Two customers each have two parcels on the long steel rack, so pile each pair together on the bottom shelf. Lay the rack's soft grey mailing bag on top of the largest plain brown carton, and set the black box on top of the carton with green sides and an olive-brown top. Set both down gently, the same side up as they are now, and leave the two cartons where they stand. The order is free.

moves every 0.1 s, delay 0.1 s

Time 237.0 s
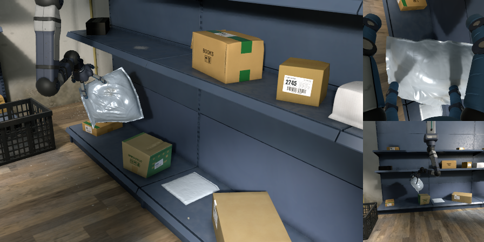C522 R379644741511567573599501485150t500414647i586500646m500586647r414500646e364615630

Rm503502499 B498518500
B499518500
B499518500
B499517501
Rm504503499 B498517501
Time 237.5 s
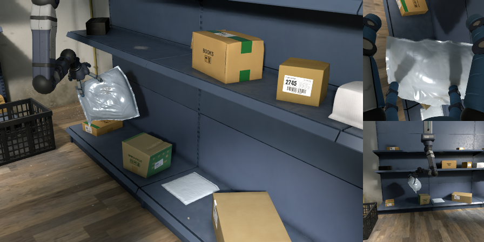C522 R373644749511567573599501485150t500414647i586500646m500585647r414500646e358615638

B498518500
Rr500501501 B499518500
B499517500
Rm504503498r501501501 B499517500
B499517500
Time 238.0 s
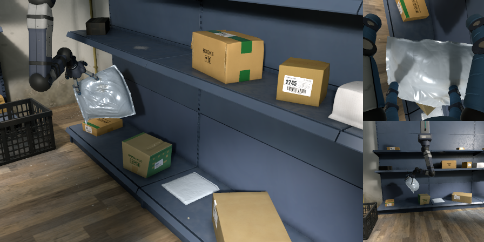C522 R367644757511567573599501485150t500414647i586500646m500586647r413500647e352615645

B499518500
B498518500
Rr501500500 B498517500
B499516500
Rm504502499r500500499 B499516500
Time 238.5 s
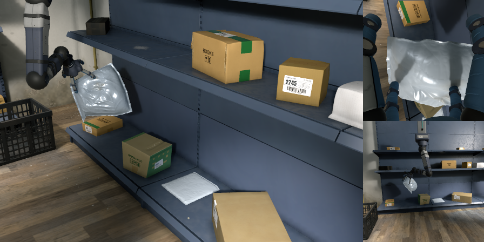C522 R361644764511567573599501485150t500414647i586500646m500586646r414500647e346615653

B499517500
B499517500
Rm505502500 B499517500
Rr500501500 B499516500
B499516500
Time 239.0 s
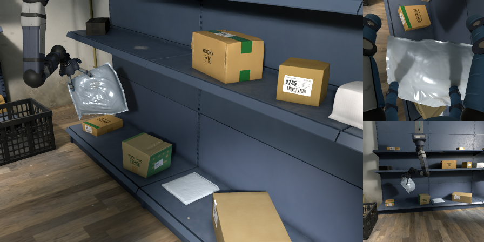C522 R355644771511567573599501485150t500414647i586500646m500586646r414500646e340615660

B499515500
B498515500
B498515500
Rr499501500 B499516500
B499515500
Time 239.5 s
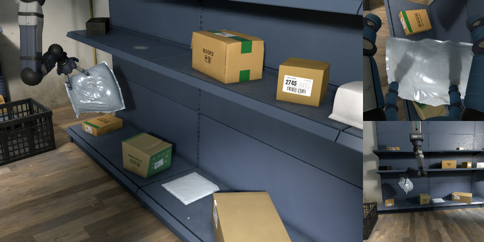C522 R350644778511567573599501485150t500414647i586500646m500586647r414500646e334615667

Rm504502498 B499515500
B499514500
B499514500
Rm504504498r501501501 B499514500
B499514500
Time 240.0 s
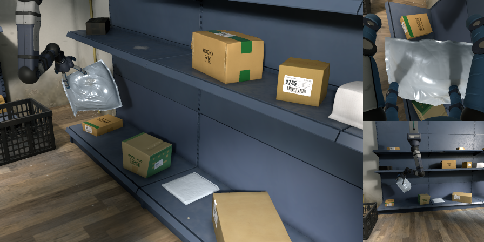C522 R345644784511567573599501485150t500414647i586500646m500585647r413500646e329615673

B499513500
Rr501500500 B499512500
Rr501500500 B499512500
B499513501
Rm503503499 B499512501
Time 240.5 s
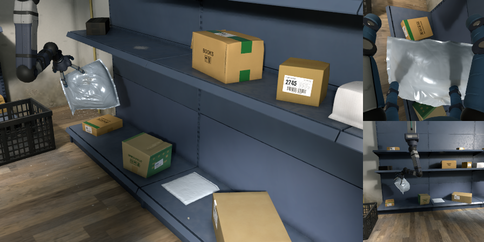C522 R340644790511567573599501485150t500414647i586500646m500586646r414500647e325615679

B499512500
B499511500
B499511500
Rm504502500 B500511500
B500510500
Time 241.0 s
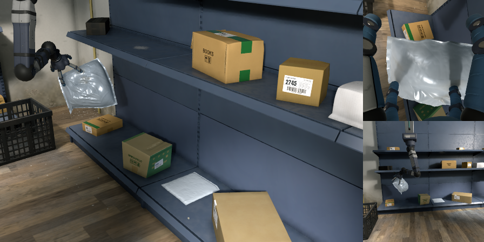C522 R336644795511567573599501485150t500414647i586500646m500587646r414500647e321615684

B499510500
B499509500
B499509500
B499509500
Rr499501500 B500509500
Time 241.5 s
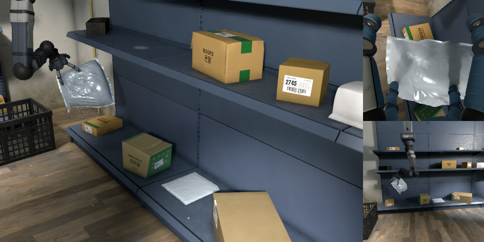C522 R332644799511567573599501485150t500414647i586500646m500586647r414500647e317615688

Rm504502498r499501499 B500508500
B499507500
B499507500
B500507500
B500506500
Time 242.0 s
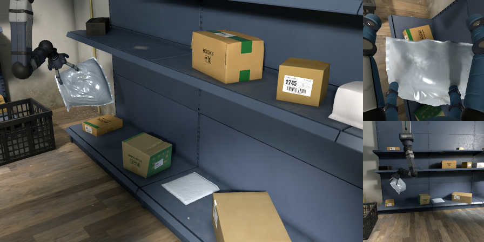C522 R330644802511567573599501485150t500414647i586500646m500585647r413500646e315615691

B499506500
Rr501500501 B499505500
Rm505503499 B500505500
B500505500
B500504500
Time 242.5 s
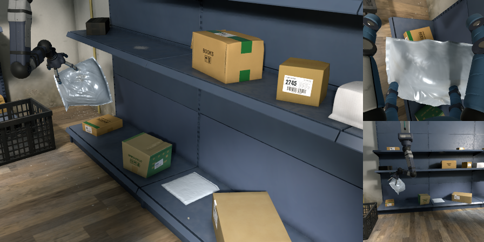C522 R328644805511567573599501485150t500414647i586500646m500586646r413500646e313615694

B500503500
B500503500
B499503500
B499503500
Rr500501500
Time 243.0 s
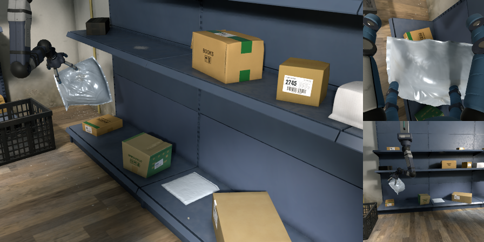C522 R327644807511567573599501485150t500414647i586500646m500586646r414500647e312615695

Rm504503499 B500501500
B500501500
hold
Rm504502499
hold
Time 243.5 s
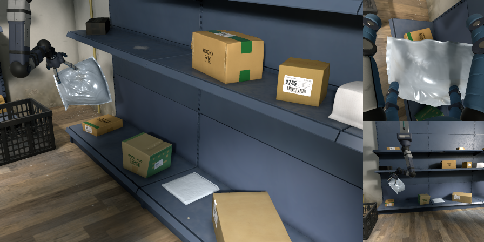C522 R326644807511567573599501485150t500414647i586500646m500587647r414500647e311615696

hold
hold
R500500500500500500500
R500499500
R502495500e500496500
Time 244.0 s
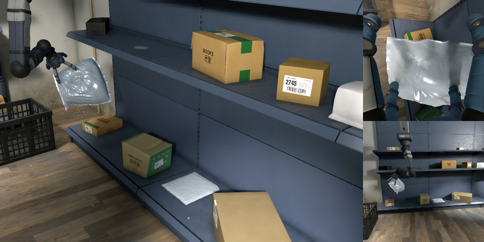C522 R326644807510567573599502485150t500414647i586500646m500586647r414500647e311615696

R503490500e500491500
R503486500m503502499e501486499
R503483500e501482499
R503479500e501480500
R503475500m504503498e501480500
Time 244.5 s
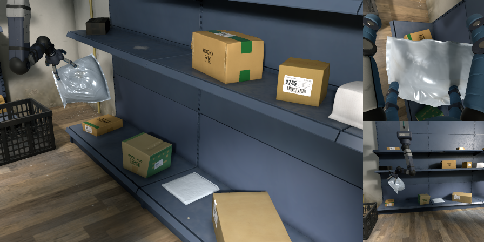C522 R325638807510567573599502485150t500414647i586500646m500586647r414500647e311609696

R503474499e501480500
R503476499e501480500
R503478500e500480500
R503478500e500480500
R503480500e500480499
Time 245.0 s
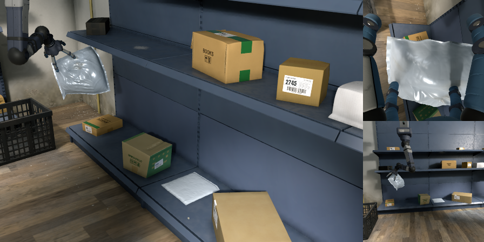C522 R325625807510567573599502485150t500414647i586500646m500586646r414500647e311598697

R503480499e501480499
R503479500e500480499
R504478500m505503499r501500500e500480500
R505478500e500480499
R505479500m507503499e501480499
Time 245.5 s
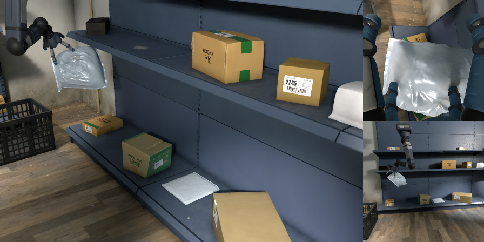C522 R325615807509568573599503485150t500414647i586500646m498586646r413499646e311587697

R506479500m508503499r502502501e501480499
R506479501m510504499r503504501e500480499
R507477501m511504498e500479499
R508476501m512505498r504505502e500479498
R508476501m513505497r503506502e501479498
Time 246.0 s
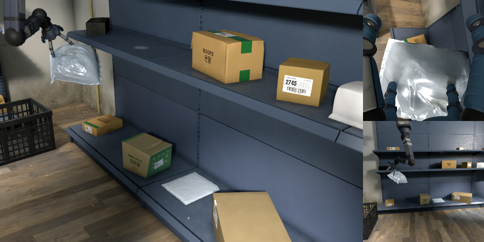C522 R324604807509568572599504484150t500414647i586500646m495585648r413497646e311576697

R508476501m514506497r504506502e501479498
R509476501m515506497r505507502e500479497
R510476501m517506496r505508502e500479497
R511476501m517506496e500479497
R512476501m518508495r505509502e500479497
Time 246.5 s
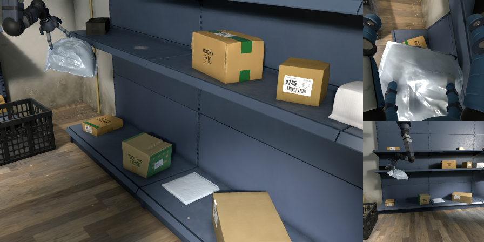C522 R323593807508569572598506484150t500414647i586500646m495583648r413497646e311565697

R510481499m501503499r502503501e500479497
R504482498m493498502r498497499e500479497
R502482499m491496502r497495499e501479498
R502485499m493497502e500479498
R501488499e500482498
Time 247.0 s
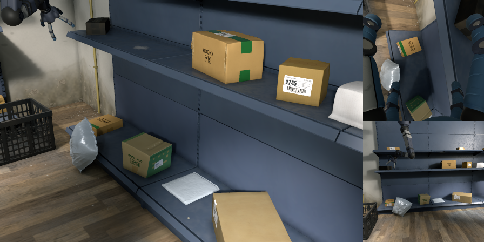C522 R326581807510567573599501485150t500414647i586500646m504588646r415502647e311553696

R501492500e500489499
Rm499499500
R500499500
hold
hold
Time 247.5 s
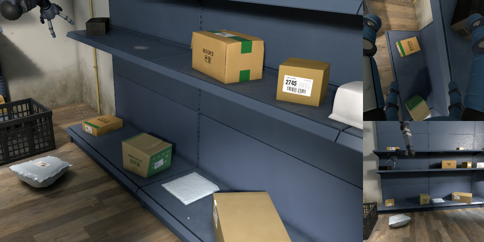C522 R326578807511567573599501485150t500414647i586500646m500586647r414500647e311548696

hold
hold
R501499502
R502499506501499499500
R503500511502498499500
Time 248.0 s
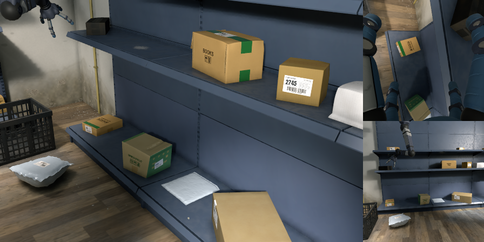C522 R326577807511567573599501485150t500414647i586500646m500586647r414500647e311549696

R505500515502498499500
R507500518502497499500
R509500519502496498500
R512502518502496498500
R514504516502496499500
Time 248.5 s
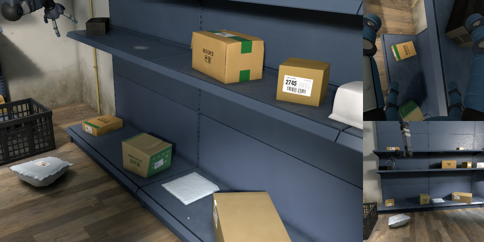C522 R330577816509564576599499490150t500414647i586500646m500586647r414500647e308551705

R517505513501495500500
R519506509500494500500
R520507504499495500500
R518508498498495501500
R517508494497495501500
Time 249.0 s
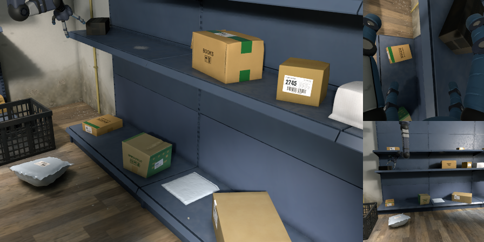C522 R339580822503563578600497499150t500414647i586500646m500586647r414500647e311552718

R516507492497496501500
R513507491497497501500
R509505493497498501500
R505502496498498501500
hold
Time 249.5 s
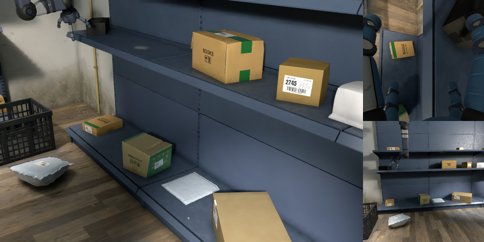C522 R347584818497566575600499505150t500414647i586500646m500586647r414500647e318552724

hold
hold
R500500500r502500500
hold
Rr502500500
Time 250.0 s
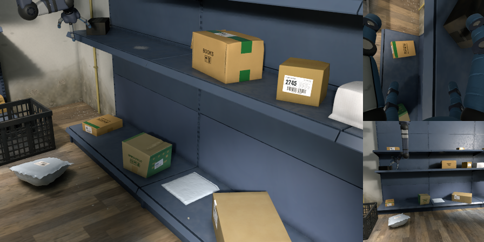C522 R347584817495567574600500506150t500414647i586500646m500586647r415500647e319552725

Rr503500500
Rr504500500
Rr504500500
Rr505500500
Rr506500500
Rr506500500
Rr506500500
Rr506500499
Rr506500499
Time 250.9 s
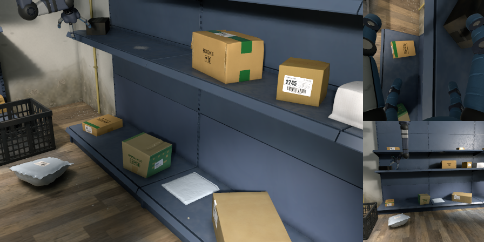C522 R347584817495567574600500506150t500414647i586500646m500586647r429500647e319552725

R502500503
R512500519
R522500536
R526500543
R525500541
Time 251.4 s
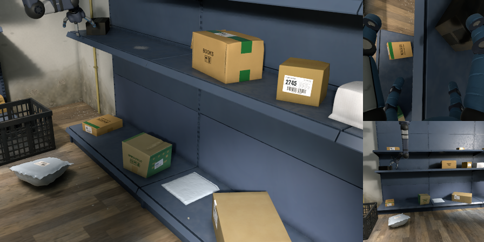C522 R353584828495567574600500507150t500414647i586500646m500586647r434500646e325551731

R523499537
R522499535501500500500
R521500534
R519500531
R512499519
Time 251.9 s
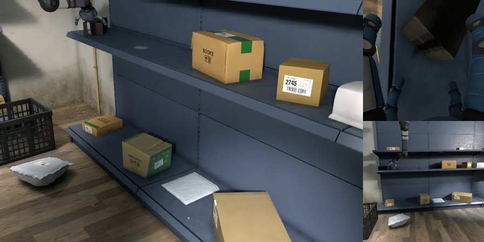C522 R365585848495567574600500507150t500414647i586500646m500586647r434500646e338545747

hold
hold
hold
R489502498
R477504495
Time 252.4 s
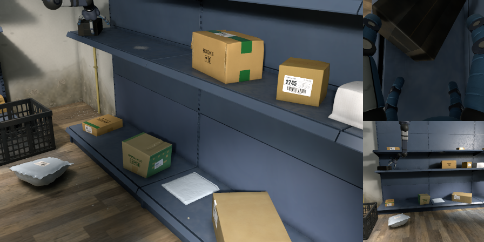C522 R367584851495566575600500507150t500414647i586500646m500586647r434500646e341543750

R473505495
R478504499499501500500
R486505508
R493506516
R498504519
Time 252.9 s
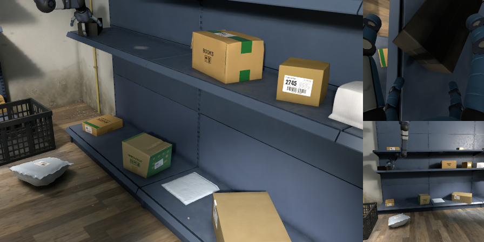C522 R356587852495567574600500506150t500414647i586500646m500586647r434500646e333546747

R499502518
R499502516
R500501515
R500500514
R499500513
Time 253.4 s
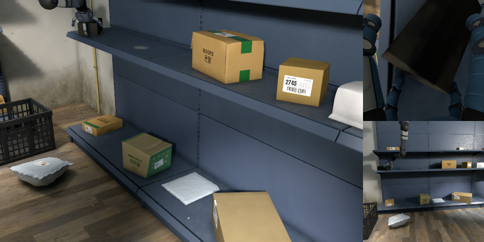C522 R355589861495567574600500506150t500414647i586500646m500586647r434500646e335543755

R499501508
hold
Rr501500501
Rr501499501
Rt500504500m500498499r499499501
Rt500513503m500487503r499500500
Rt500532507m500480505
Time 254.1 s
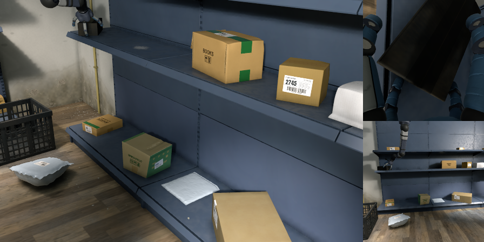C522 R355589864496567574600500506150t500417647i586500646m500584647r432500647e335541758

Rt500532505m500480504r502500500
Rt500532502m500480503r518500501
Rt500532499m500480502
Rt500532498r515500500
Rt500532497m499478502r513499500
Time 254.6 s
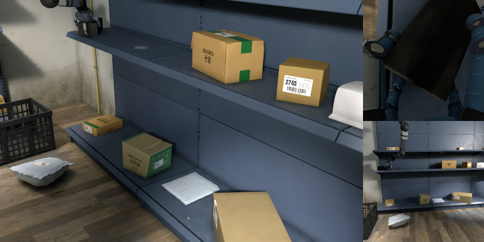C522 R355589864495567574600501506114t500443654i586500646m501573649r435501647e335541757

R502500501501500499500t500534496r511497500
Rt500534496m500475503
Rm501474503
hold
hold
R501493500
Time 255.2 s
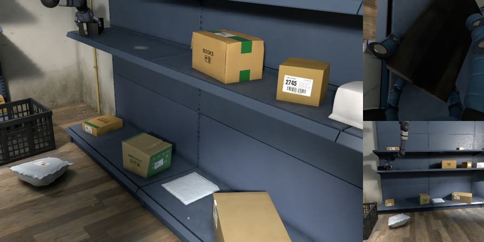C522 R355589864495567574600501507114t500446654i586500646m500576648r435503646e336541758

R498488499
R487488493
R473492485
R463495477
R460496473
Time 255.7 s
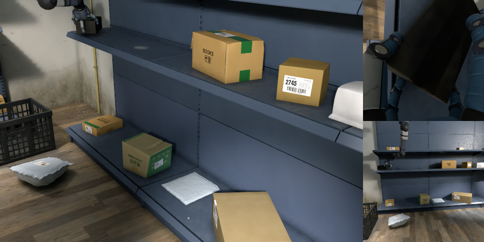C522 R349585860495568573600500506114t500447654i586500646m500578648r435503646e332544754

R460498470
R462499467
R464499464
R466499462
R469499460
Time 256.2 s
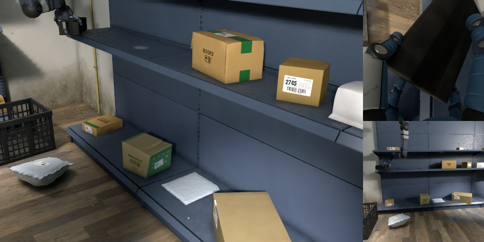C522 R328584843496568573600500506114t500447654i586500646m500578648r435503646e318551734

R472499459
R475499457502500499500
R478499455
R481499453
R485499456
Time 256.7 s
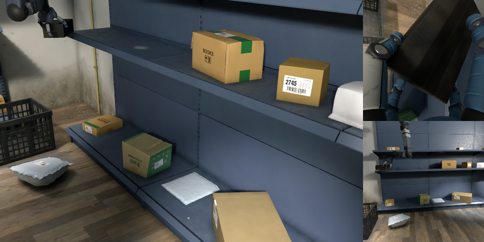C522 R313584819496568573600499506114t500447654i586500646m500578648r435503646e313551707

R493499472
R499499492
hold
hold
hold
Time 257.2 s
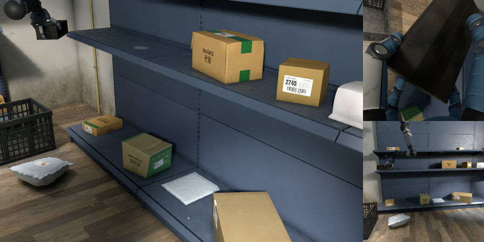C522 R309584806496567574600499506114t500447654i586500646m500578648r435503646e317548694

R500500500502500500500
R500503500e501503498
R500507500e501508499
R500510500e501512499
R500512501502500500500e501514499
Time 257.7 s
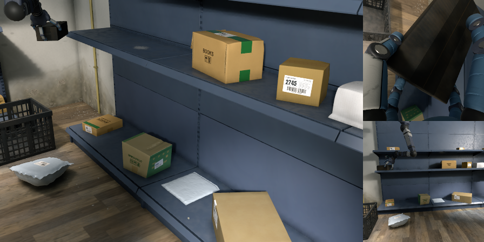C522 R309586806496567574600499506114t500447654i586500646m500578648r435503646e317549693

R501516500e501517499
R501519500e500519499
R500522500e500520499
R500524500e501520499
R500525500e501520499
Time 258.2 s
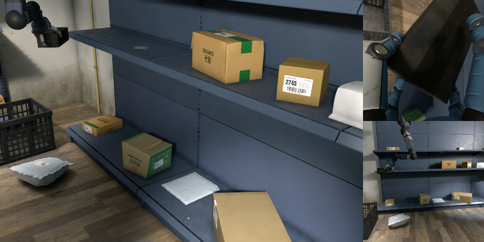C522 R309597806496567574600499506114t500447654i586500646m500578648r435503646e317559693

R500521500e500520499
R500520500e500520499
R501519500e501520499
R501519500e501520499
R500519500e501520499
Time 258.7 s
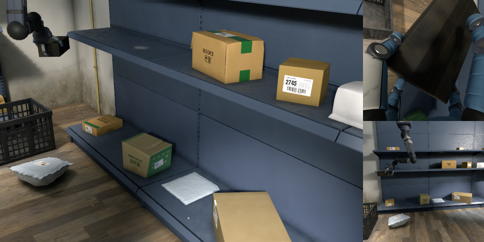C522 R309610806496567574600499506114t500447654i586500646m500578648r435503646e317571693

R500520500e501520499
R500519500e500520499
R501519500e500520499
R501519500e501520499
R500520500e501520499
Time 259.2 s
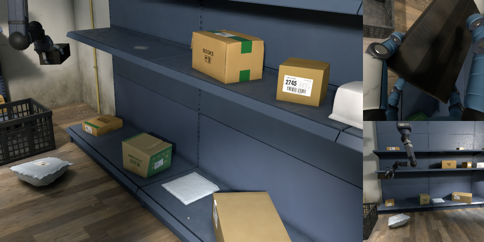C522 R309621806496567574600499506114t500447654i586500646m500578648r435503646e317582693

R500519500e501520499
R500520500e501520499
R500519500e501520500
R500519500e500520500
R501520500e500520499
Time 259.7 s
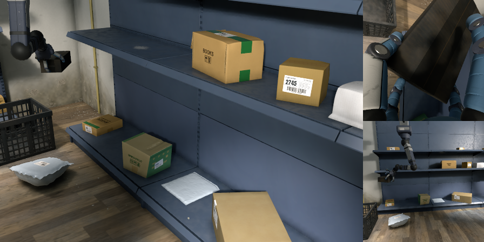C522 R309633806496567574600499506114t500447654i586500646m500578648r435503646e317594693

R501520500e500521499
R500520500e501521500
R500519500e501521500
R500520500e501521500
R500521500e500521499
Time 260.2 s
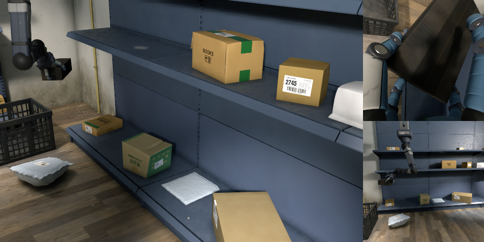C522 R309644806496567574600499506114t500447654i586500646m500578648r435503646e317606693

R500521500e500521499
R501520500e500521500
R501520500e501521500
R500521500e501521500
R500520500e501521500
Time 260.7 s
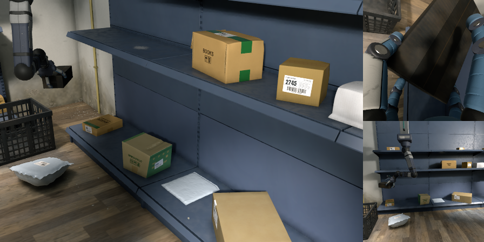C522 R309657806496567574600499506114t500447654i586500646m500578648r435503646e317618693

R500520500e500521500
R500520501e500521500
R501521501e500521500
R501521500e501521499
R500521499e501521499
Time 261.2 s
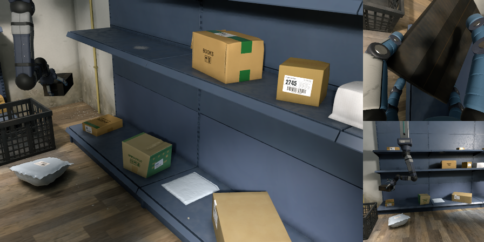C522 R309669806496567574600499506114t500447654i586500646m500578648r435503646e317630693

R500520500e501521499
R500519500e501521500
R500517501e501521500
R500514500e501520500
R501511500e500515499
